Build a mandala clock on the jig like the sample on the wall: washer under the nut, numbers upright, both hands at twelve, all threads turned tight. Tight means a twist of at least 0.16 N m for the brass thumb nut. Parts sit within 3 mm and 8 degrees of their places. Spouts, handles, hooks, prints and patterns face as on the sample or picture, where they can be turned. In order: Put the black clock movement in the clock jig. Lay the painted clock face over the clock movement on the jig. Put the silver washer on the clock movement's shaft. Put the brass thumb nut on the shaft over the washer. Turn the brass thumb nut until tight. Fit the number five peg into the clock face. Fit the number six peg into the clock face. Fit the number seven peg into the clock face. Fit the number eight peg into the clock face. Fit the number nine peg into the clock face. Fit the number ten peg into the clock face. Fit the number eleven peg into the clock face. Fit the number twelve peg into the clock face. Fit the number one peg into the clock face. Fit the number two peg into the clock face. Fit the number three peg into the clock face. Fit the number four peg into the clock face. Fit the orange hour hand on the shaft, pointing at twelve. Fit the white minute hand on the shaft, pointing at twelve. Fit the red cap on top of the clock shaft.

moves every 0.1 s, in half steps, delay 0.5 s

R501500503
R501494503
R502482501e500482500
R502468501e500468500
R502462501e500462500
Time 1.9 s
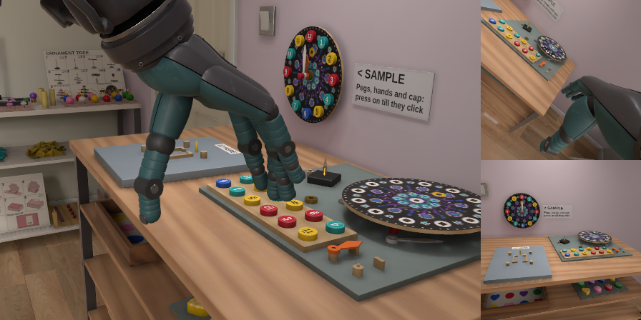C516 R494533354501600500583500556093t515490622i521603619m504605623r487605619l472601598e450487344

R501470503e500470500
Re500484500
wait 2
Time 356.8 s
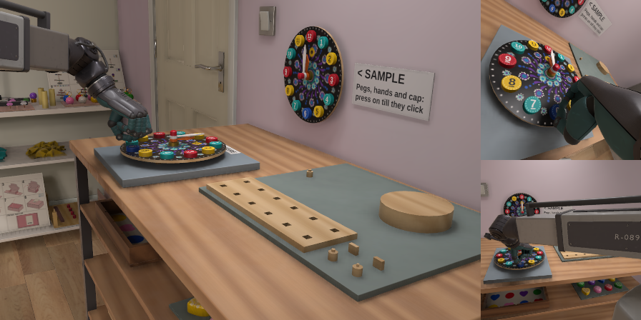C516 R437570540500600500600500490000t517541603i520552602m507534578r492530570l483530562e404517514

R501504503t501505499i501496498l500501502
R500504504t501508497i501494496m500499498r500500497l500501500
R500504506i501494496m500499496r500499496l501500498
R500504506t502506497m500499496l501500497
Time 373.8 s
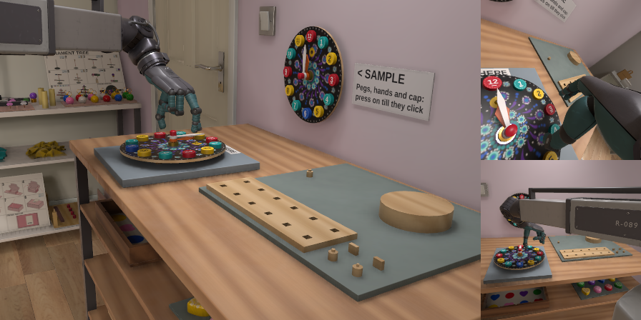C516 R465558535503600493583494445081t515500622i524595622m506596623r492532578l482532570e429507525

hold
hold
hold
hold
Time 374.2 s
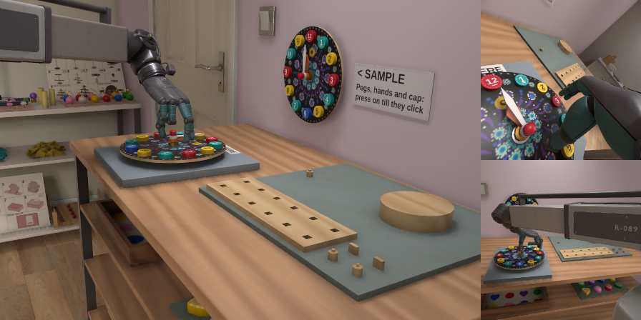C516 R463563538503600491573491433081t515500622i524594622m506596623r492532578l482532570e430513535

R501508498499500502500
R501516498497500501500
R501522498495500502500
R500526500495500502500
R502520501
R503512499499500502500
R503506497503500503500
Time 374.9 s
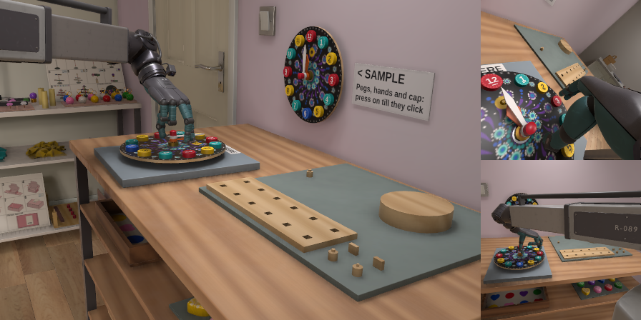C516 R463564538502600490573492433081t515500622i524594622m506596623r492532578l482532570e430514535

R503508499505500504500
R499516502503500503500i500501500m500499500
R498526504503500503500
R498526506
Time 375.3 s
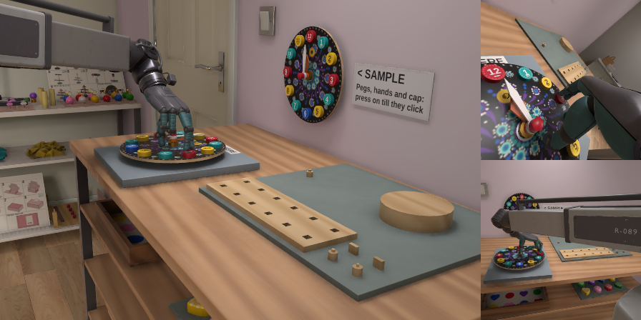C516 R463568538501599487574491433081t515500622i524594622m506596623r492532578l482532570e430518537

R498526506m500496500
Ri499498500m500495501
R499524502m500493501
R501516498496498498500t502496501m500492502
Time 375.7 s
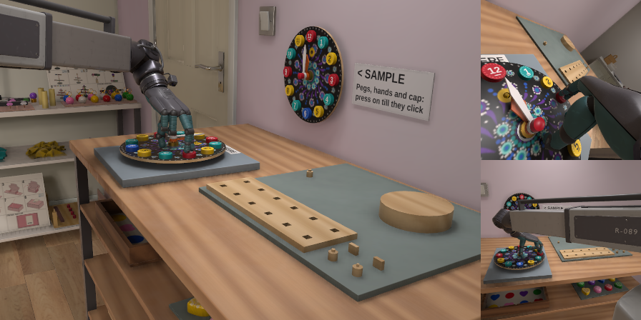C516 R463569538500599489574493433081t515501622i524595622m506598622r492532578l482532570e431519536

R504506495493498495500i500496501m501491502
R504494495492498492500
R502484496t502497501i501499501m501495501
R501476498502500496500t502498500i500501500m500502500
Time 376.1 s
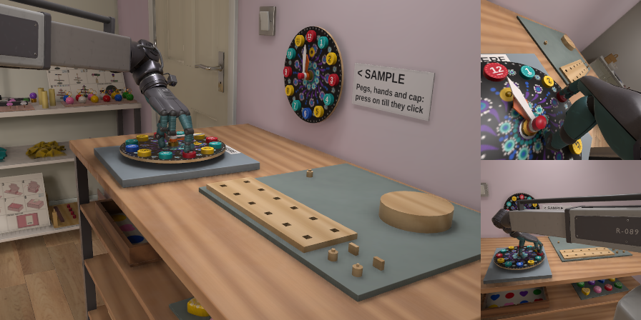C516 R462569539499599490573494432081t514503622i523597621m506600622r492532578l482532570e431519537

R503474497509500499500t500501500i500501500m500504500
R503482497510500502500m499504499
R503490497507500505500
R503494499
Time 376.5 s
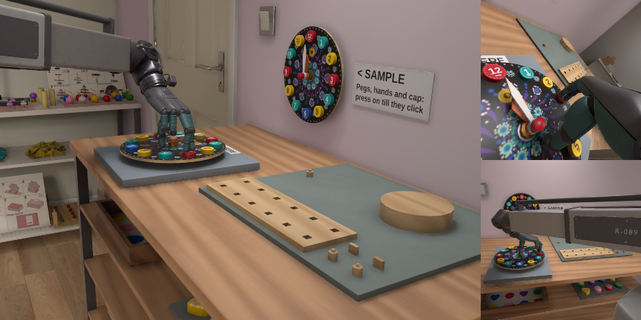C516 R463569538502599487574490433079t515499622i523594622m507592623r492532578l482532570e430519537

hold
hold
hold
R503494499
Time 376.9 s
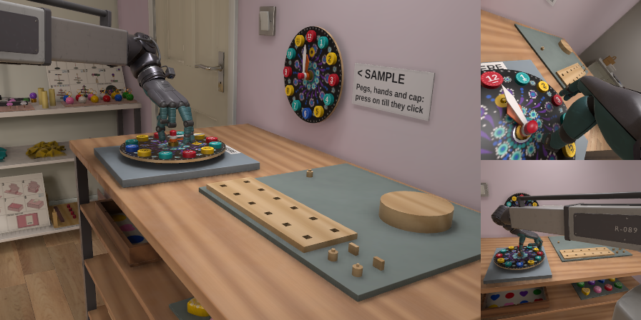C516 R463564538503600490574492433081t516499622i523595622m507594623r492532578l482532570e430514535

R503486499
R506474496
R511462489502496501500t499498499i500503499m500503500
R523450477504488502500t499495499i500506498m500507500
R534442465504480500500t500491500i500509498m500510500
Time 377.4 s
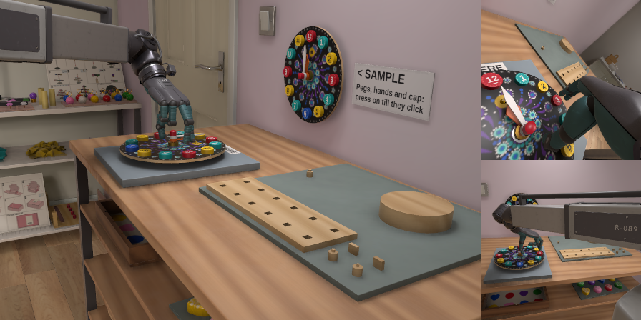C516 R463563538501600492574494433081t516499622i523595622m506595623r492532578l482532570e430513534

R548440453506474500500
R555440447507472503500
R558444444507472503500t500499500
R552452448506474502500
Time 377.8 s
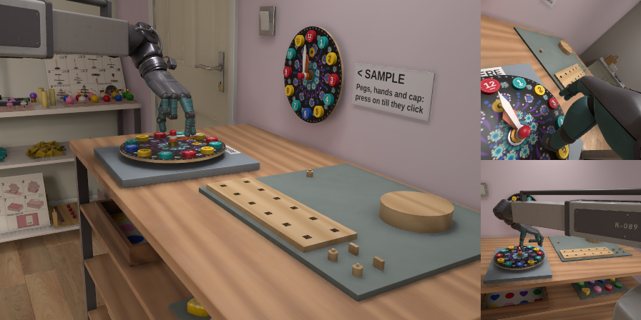C516 R464558537501600492575494434081t515499622i523595622m506595623r492532578l482532570e431509533

R540466461504480502500
R526480474502488501500
R514490486
R506498496501498498500
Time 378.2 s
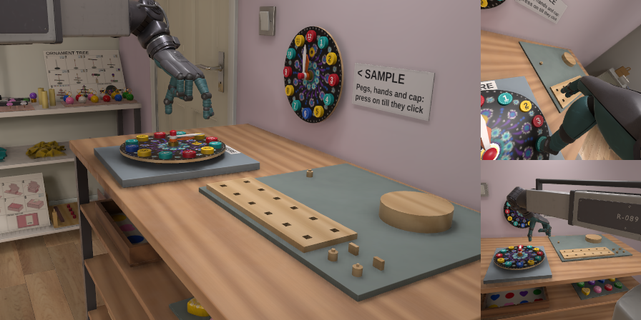C516 R473546528501600497585498448093t515490622i524603619m506605623r492532578l482532570e436497518

hold
hold
hold
hold
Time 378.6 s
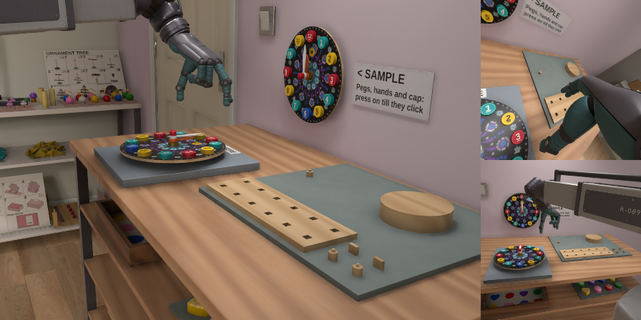C516 R481538520499600500592500461093t515490622i524604619m506605623r492532578l482532570e442490506

hold
hold
hold
hold
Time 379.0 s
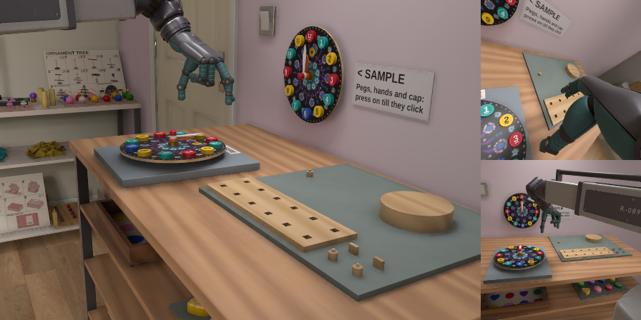C516 R481537519500600500592500462093t515490622i524604619m506605623r492532578l482532570e442490505

hold
hold
hold
hold
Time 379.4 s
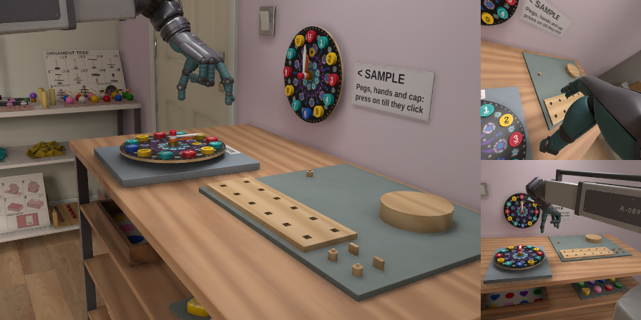C516 R481538519500600500592500462093t515490622i524604619m506605623r492532578l482532570e442490505

hold
hold
hold
hold
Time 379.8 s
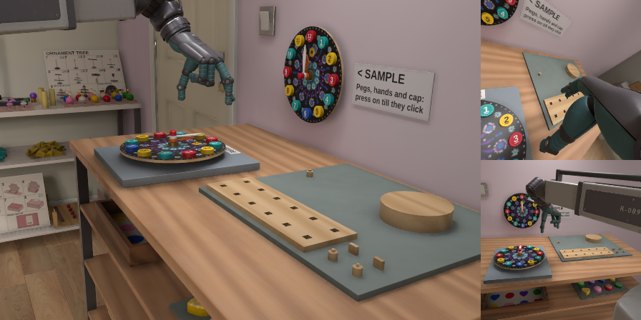C516 R481538519500600500592500462093t515490622i524604619m506605623r492532578l482532570e442490505

done
